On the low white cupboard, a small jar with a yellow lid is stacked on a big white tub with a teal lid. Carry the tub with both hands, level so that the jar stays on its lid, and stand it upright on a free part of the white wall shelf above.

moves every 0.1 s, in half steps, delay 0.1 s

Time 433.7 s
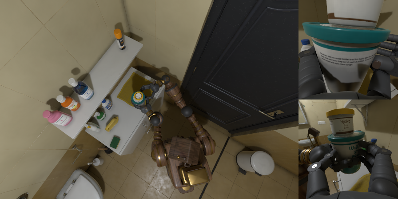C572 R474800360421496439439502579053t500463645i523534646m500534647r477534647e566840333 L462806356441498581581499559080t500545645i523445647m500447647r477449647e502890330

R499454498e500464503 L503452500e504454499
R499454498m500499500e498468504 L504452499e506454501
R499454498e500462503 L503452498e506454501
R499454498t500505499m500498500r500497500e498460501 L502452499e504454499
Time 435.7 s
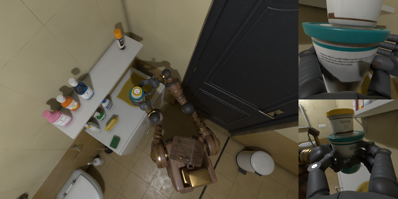C572 R474777360421496439439502579053t500463645i523534646m500533646r477534646e565822336 L463783356442498581581499558080t500545645i523445647m500447647r477449647e503867330

R499458498t500503500e500460500 L502456499e503458500
R500452497t500505500m500499500e500454500 L503450498e503452500
R500448497t500507499i500498500m500498500r500497500e502444496 L503446498e501446502
R499442498t500506499m500497500e505426489 L502440499e500442503
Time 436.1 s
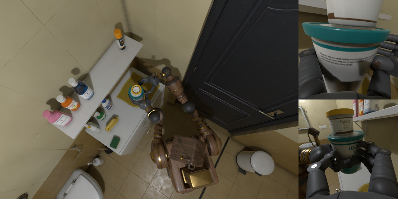C572 R474767360421496439439502579053t500463645i523534646m500534646r477534646e565811336 L463773356442498581581499558080t500545645i523445647m500447647r477449647e503857330

R499442498e505422487 L502440499e497442502
R501446494e503438493 L504444495e501448502
R499450496t500504500m500498500e500448497 L502448496e503450500
R497456500r500498500e499450496 L500454500e500454500
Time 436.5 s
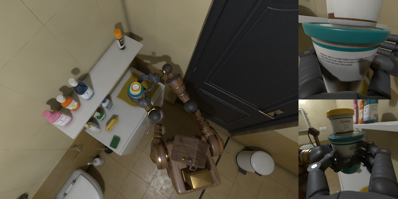C572 R474755360421496439439502579052t500463645i523534647m500533647r477534647e566797334 L463762356442498581581499558080t500545645i523445647m500447647r477449647e503846330

R496456498i500499500e499452498 L500454500e500454500
R498450497t500503500m500499500e501446494 L500448497e500450500
R499450496e501448494 L502448496e501450502
R500452497e499454498 L503450498e503452500
